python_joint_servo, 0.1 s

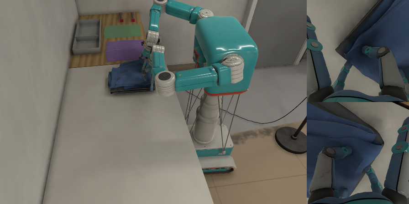R joints 94 53 -93 117 -100 74 104, 438 -174 61, 20 -8 -98, -92 32 -21, 35, tips 0 -25 123, 93 0 111, 0 23 123, -92 0 112. L joints 83 25 -73 102 -110 91 95, 426 10 60, 22 0 -98, 98 5 22, 30, tips 0 20 123, 95 0 110, 0 -24 123, -97 0 108. Torso joints 360. Base. Camera 477 1123 946, -5 -72 -69, -100 7 0
right.servo_j([1.644, 0.927, -1.620, 2.040, -1.751, 1.286, 1.822])
right.gripper.move(0.035)
right.move_thumb(0.000, -0.025, 0.123)
right.move_index(0.093, 0.000, 0.111)
right.move_middle(0.000, 0.023, 0.123)
right.move_ring(-0.092, 0.000, 0.112)
left.servo_j([1.451, 0.430, -1.268, 1.778, -1.924, 1.592, 1.665])
left.gripper.move(0.030)
left.move_thumb(0.000, 0.020, 0.123)
left.move_index(0.095, 0.000, 0.110)
left.move_middle(0.000, -0.024, 0.123)
left.move_ring(-0.097, 0.000, 0.108)
torso.move(0.360)
base.move(0.000, 0.000, 0.000)

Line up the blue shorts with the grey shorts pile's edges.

right.servo_j([1.647, 0.921, -1.628, 2.051, -1.792, 1.291, 1.851])
right.gripper.move(0.027)
right.move_thumb(0.000, -0.021, 0.124)
right.move_index(0.096, 0.000, 0.109)
right.move_middle(0.000, 0.018, 0.123)
right.move_ring(-0.096, 0.000, 0.108)
left.servo_j([1.456, 0.430, -1.282, 1.789, -1.956, 1.592, 1.680])
left.gripper.move(0.022)
left.move_thumb(0.000, 0.015, 0.123)
left.move_index(0.097, 0.000, 0.109)
left.move_middle(0.000, -0.020, 0.123)
